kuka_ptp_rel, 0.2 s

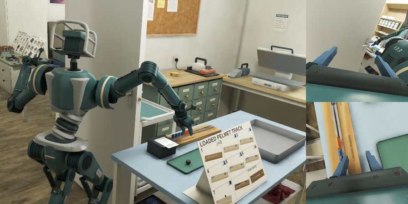R joints 31 134 -78 114 -66 16 6, 236 -629 89, 45 -24 -86, -47 -88 -1, 50. L joints 1 44 54 133 -46 83 -21, 273 268 337, 36 -93 -7, -93 -36 3, 110. Torso joints 320. Base. Camera -1401 -961 796, 90 31 -31, 35 -93 8

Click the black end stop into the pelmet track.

R: PTP_REL {A1 10.80, A2 3.12, A3 -8.16, A4 -1.13, A5 3.41, A6 4.42, A7 -10.92}
